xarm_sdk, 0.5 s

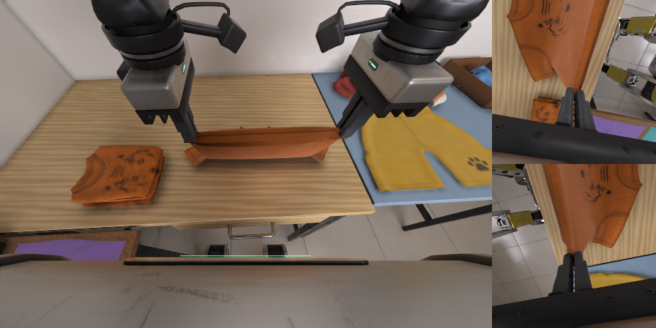R 315 -175 1022, 0 0 -100, 100 6 0, 4. L 304 97 1022, 0 0 -100, -100 -6 0, 4. Base. Head 0 58. Camera 109 0 1232, 53 0 -85, 0 -100 0
right.set_servo_cartesian([314.6, -175.5, 1021.9, 179.9, -0.1, 93.2])
right.set_gripper_position(34)
left.set_servo_cartesian([304.3, 97.0, 1021.9, -179.8, 0.1, -86.8])
left.set_gripper_position(31)
base.move(0.0, 0.0, 0.0)
head.move(0.0, 58.0)

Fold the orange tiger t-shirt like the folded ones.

right.set_servo_cartesian([311.0, -170.1, 1090.9, 180.0, -0.1, 93.2])
right.set_gripper_position(50)
left.set_servo_cartesian([304.2, 102.2, 1090.7, -179.8, 0.2, -86.9])
left.set_gripper_position(47)
base.move(0.2, 0.0, 0.0)
head.move(0.0, 58.1)
